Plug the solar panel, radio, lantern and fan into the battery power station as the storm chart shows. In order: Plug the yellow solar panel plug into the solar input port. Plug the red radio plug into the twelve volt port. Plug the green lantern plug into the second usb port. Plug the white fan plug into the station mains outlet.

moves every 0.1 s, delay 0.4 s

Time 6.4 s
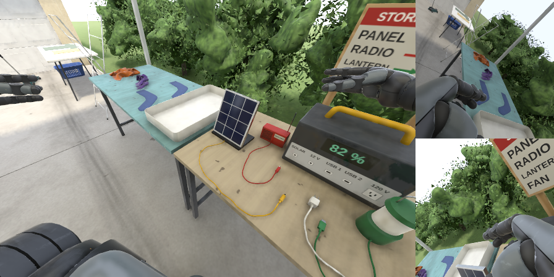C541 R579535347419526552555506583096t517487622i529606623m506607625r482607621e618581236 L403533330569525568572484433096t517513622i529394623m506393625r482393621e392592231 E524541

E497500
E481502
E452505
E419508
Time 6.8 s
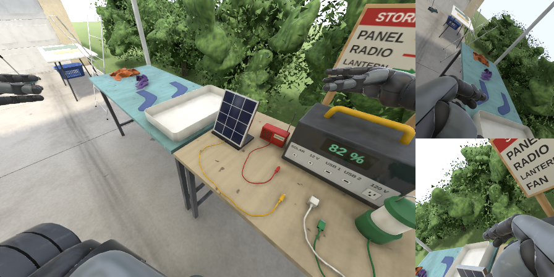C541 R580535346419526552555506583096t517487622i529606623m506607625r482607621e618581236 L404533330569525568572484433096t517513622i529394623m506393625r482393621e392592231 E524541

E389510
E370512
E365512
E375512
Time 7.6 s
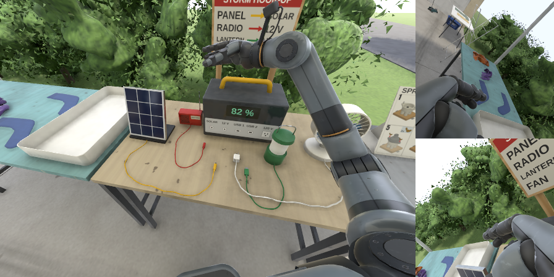C545 R490533371404526491492506600096t517487622i529606623m506607625r482607621e588580308 L361532250512525596598484491096t517513622i529394623m506393625r482393621e413590164 E486545

hold
hold
hold
hold
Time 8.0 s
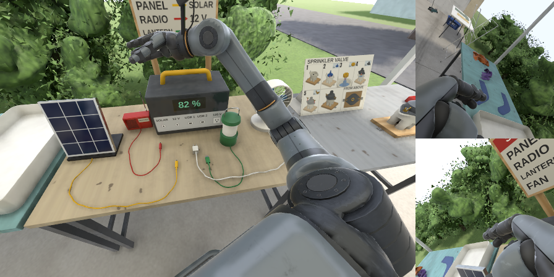C546 R449533362411526463464506593096t517487622i529606623m506607625r482607621e561579330 L361531209484525595597484520096t517513622i529394623m506393625r482393621e436590142 E469546

hold
Rm500498500
Rm500481499r501490501
Rm500456486r504458495
Ri500499500m500444464r505437468
Rm500458457r504448448
Rm500481468r501476454
Rr500496476
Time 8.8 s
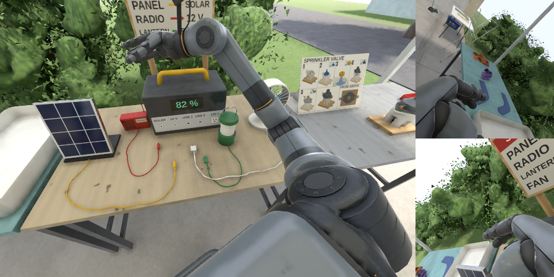C546 R448533361411526463463506593096t517487622i529606623m506602625r482605621e560579331 L361531207483525595596484521096t517513622i529394623m506393625r482393621e436590141 E468546

Rm500498494r500500492
Rm500500496
R499501500
R495503497497499499500
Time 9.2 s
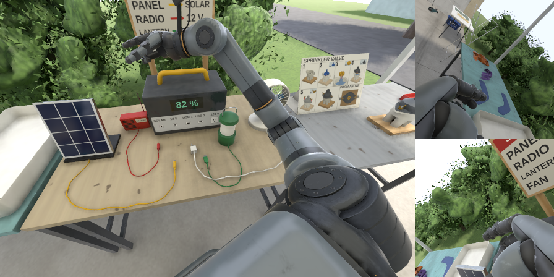C546 R448533361411526463463506593071t517487622i529605624m506545582r487540575e560579331 L361531207483525595596484521096t517513622i529394623m506393625r482393621e436590141 E468546

R489508493493498498500
R481514489489497496500
R474519484485496494500
R469524478481496491500e482492507
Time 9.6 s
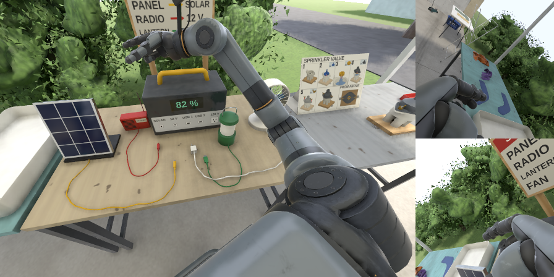C546 R448533361411526463463506593071t517487622i529605624m506544576r487540567e560579331 L361531207483525595596484521096t517513622i529394623m506393625r482393621e436590141 E468546

R464530472478497488500e479489508
R462536467477498484500e474489507
R462542462476499480500e470486507
R465547459476501476500e469483506
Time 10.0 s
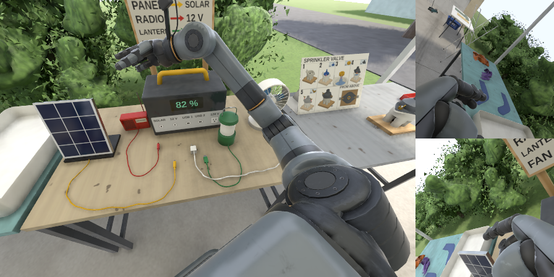C546 R440538356414525454459523589071t517487622i529605624m506544575r487540567e555579332 L361531207483525595596484521096t517513622i529394623m506393625r482393621e436590141 E468546

R470552458478504473500e467481505
R476555458482507470500e465479503
R484558461485511467500e464477501
R494559468490515465500e464474499
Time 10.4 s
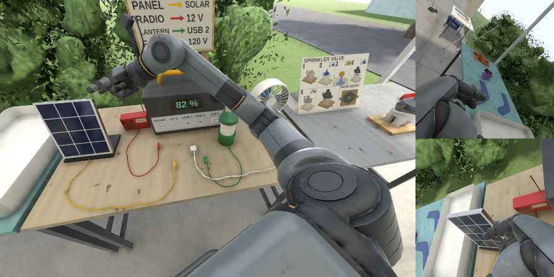C546 R424554342422525443466561572071t517487622i529605624m506544575r487540567e544574335 L361531207483525595596484521096t517513622i529394623m506393625r482393621e436589141 E468546

R504558477497519464500e466472497
R512553487503522464500e466472494
R519546498508524466500e469472492
R524538508513525469500e470473490
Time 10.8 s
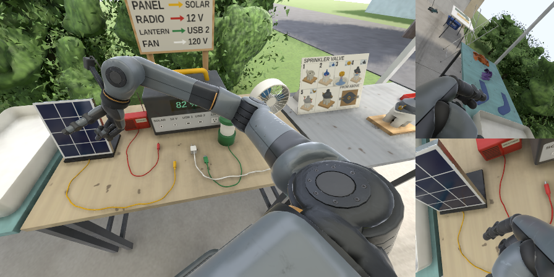C546 R413579323430541441507586551071t517487622i529605624m506544575r487540567e529565336 L362531207483525595596484521096t517513622i529394623m506393625r482393621e436590141 E468546

R528528517517526472500e473474489 Le500501500
R529517523520525477500e476474488
R528508527522524480500e481477488
R526500528523522484500e482480488
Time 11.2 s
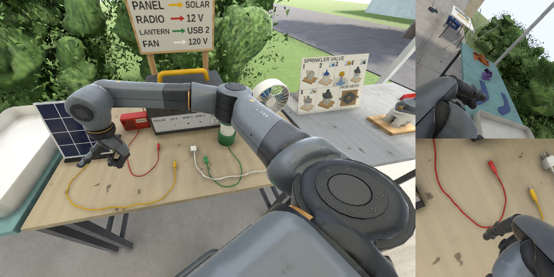C546 R418604318445575463563566540071t517487622i529605624m506544575r487540567e515554334 L361531207483525595596484521096t517513622i529394623m506393625r482393621e437590141 E468546

R523495526522519488500e485482489
R519491523519516491500e488484490
R515490519516513493500e490488491
R511491514513510495500e492492493
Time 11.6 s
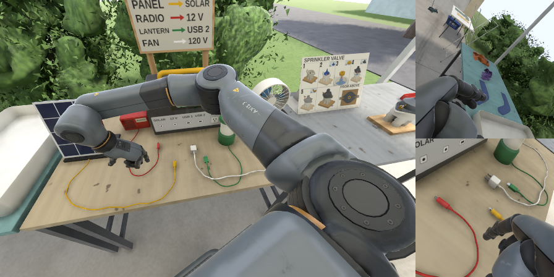C546 R431613329470595505593528522071t517487622i529605624m506544575r487540567e505542329 L361531207483525595596484521096t517513622i529394623m506393625r482393621e436589141 E468546

R507494508508506497500e495496496
R503497504504503498500
hold
R500500500
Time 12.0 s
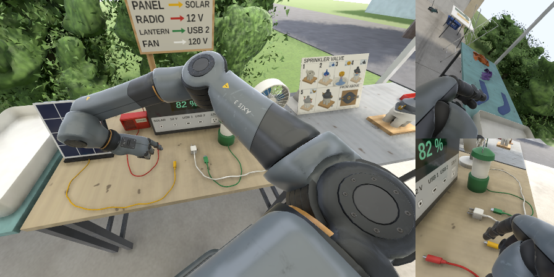C546 R441610340489592538599510503071t517487622i529605624m506544575r487540567e500536325 L361531207483525595596484521096t517513622i529394623m506393625r482393621e436590141 E468546

hold
Rt500501500i500499501
R500503501t500506502i499489502
R500508502t500511502i498483500
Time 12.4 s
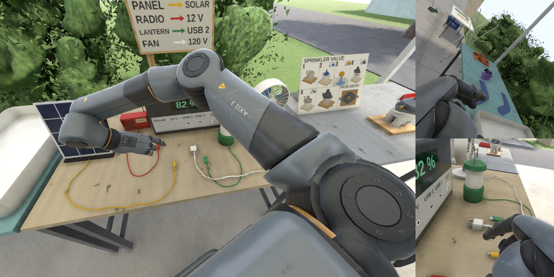C546 R443608343495589546600507497071t517487622i529605624m506544575r487540567e498535324 L361531207483525595596484521096t517513622i529394623m506393625r482393621e436590141 E468546

R500511503t500514502i499486499
R499511504t500510499i499490492
R499511504t500509494i499490486
R500511504t500509489i499489487
R500511504t500512485i499490491
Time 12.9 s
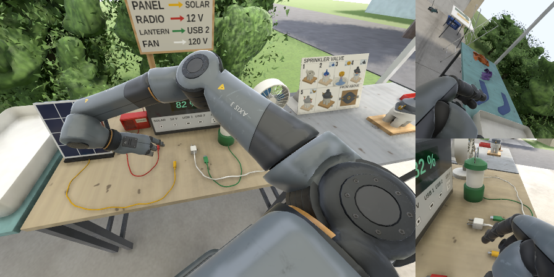C546 R443610343495589545600507497060t517493624i528594625m506544575r487540567e498536324 L361531207483525595596484521096t517513622i529394623m506393625r482393621e436590141 E468546

R499511504t500511489i499490497
R499512503t500510493i499494499
R499511503t500510498i500495500
R500511504t500503499i500497499m500500499
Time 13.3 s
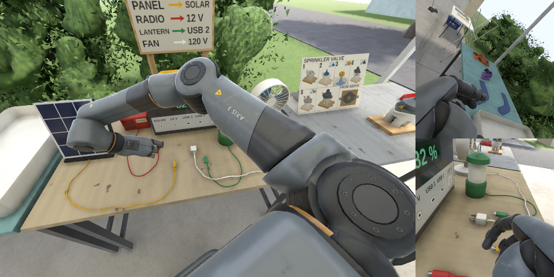C546 R442615345495589545600507498037t517507619i527578612m506544575r487540567e497539324 L361531207483525595596484521096t517513622i529394623m506393625r482393621e436590141 E468546

R500511504t500505499i499491497m500500497r500500498
R500511504t500501500i500499500m500499500r500500499
R499511503t500502500m500500501
R499508502t500503499i500499500m500500501
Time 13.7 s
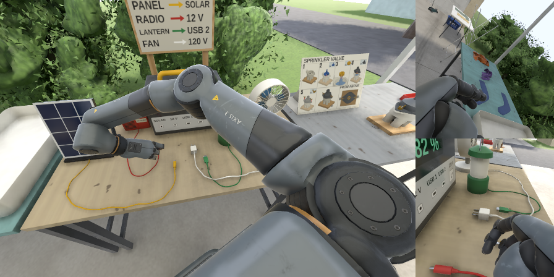C546 R442620347495589545600507497020t517520608i526569609m506544575r487540567e496542323 L362531207483525595596484521096t517513622i529394623m506393625r482393621e436590141 E468546

R500504501t500501500i500501501r500500501
hold
hold
R500500502
